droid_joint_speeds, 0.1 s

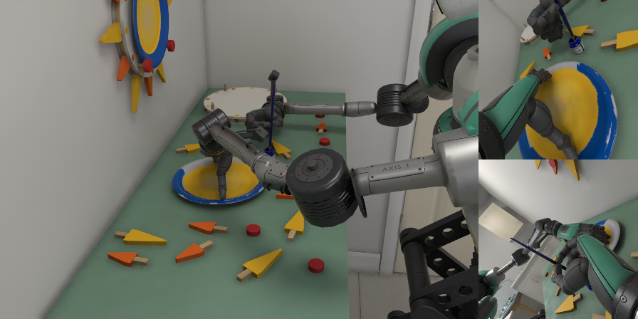R joints 33 43 -16 69 141 -90 -3, 478 -239 110, -55 83 9, 83 55 5, 0, tips 18 38 106, 19 53 108, 7 45 62, -10 43 56, -22 42 51. L joints 80 2 -73 55 86 -59 -38, 578 -134 3, 1 -1 -100, -15 99 -1, 96, tips 15 36 106, 21 -130 107, 4 -130 108, -13 -131 105, -31 -125 83. Torso joints 191. Base. Camera 331 878 603, 18 -87 -46, -98 -19 -3

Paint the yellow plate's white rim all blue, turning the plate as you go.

[-0.04, 0.10, 0.09, 0.29, 0.05, 0.13, 0.22, 1.00, 0.000, 0.000, 0.000, 0.000, 0.000, 0.000, 0.000, 0.000, 0.000, 0.000, 0.000, 0.000, 0.000, 0.000, 0.000, 0.02, -0.06, 0.02, -0.11, 0.06, -0.10, -0.23, 0.00, 0.000, 0.000, 0.000, 0.000, 0.000, 0.000, 0.000, 0.000, 0.000, 0.000, 0.000, 0.000, 0.000, 0.000, 0.000, 0.000, 0.000, 0.000, 0.00]
